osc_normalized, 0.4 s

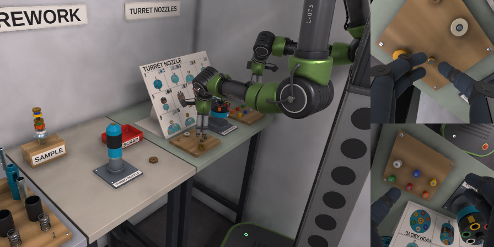R 273 -277 143, 0 0 -100, -36 93 0, 88, tips 0 -53 145, 12 52 147, -12 52 147. L 372 45 61, 0 0 -100, 45 -89 0, 15, tips 0 17 145, 12 -16 147, -12 -16 147. Base. Camera -11 961 602, 39 -80 -46, -88 -47 6

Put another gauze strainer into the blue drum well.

[0.000, 0.000, 0.000, 0.000, 0.000, 0.000, -0.39, 0.000, 0.000, 0.000, 0.000, 0.000, 0.000, 0.000, 0.000, 0.000, -0.004, 0.008, -0.142, 0.000, 0.000, 0.000, 0.75, 0.000, 0.000, 0.000, 0.000, 0.000, 0.000, 0.000, 0.000, 0.000, 0.000, 0.000, 0.000]
